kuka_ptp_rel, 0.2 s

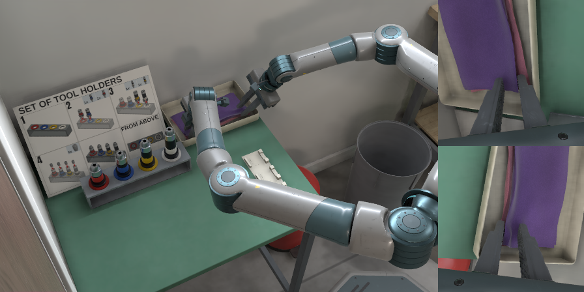R joints 88 15 -99 75 -108 58 -11, 801 1 35, 43 19 -88, 89 -24 38, 22. L joints 81 26 -83 63 -107 68 -66, 855 202 30, 36 -9 -93, -90 23 -37, 22. Torso joints 668. Base. Camera -51 960 1366, 46 -45 -77, -70 -72 1

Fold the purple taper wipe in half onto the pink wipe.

R: PTP_REL {A1 0.19, A2 0.01, A3 0.09, A4 0.03, A5 0.17, A6 0.17, A7 -0.07}
L: PTP_REL {A1 0.17, A2 0.02, A3 0.05, A4 0.02, A5 0.09, A6 0.17, A7 -0.03}
